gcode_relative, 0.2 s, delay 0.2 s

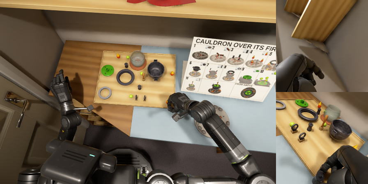R 389 -302 51, -9 22 -97, 92 38 0, 3, tips 15 33 124, 17 57 126, 7 45 63, -10 42 56, -22 41 51. L 521 212 154, 94 25 -24, -23 -9 -97, 22, tips 15 -21 124, 15 -72 125, 7 -43 74, -10 -40 66, -22 -39 60. Base. Camera 120 -179 927, 37 4 -93, 1 -100 -4

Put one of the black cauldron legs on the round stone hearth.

T1 G91 G1 X-17.9 Y-45.6 Z1.1 A0.0 B0.0 C0.0 S0.5
T2 G91 G1 X0.0 Y0.0 Z0.0 A0.0 B0.0 C0.0 S22.4
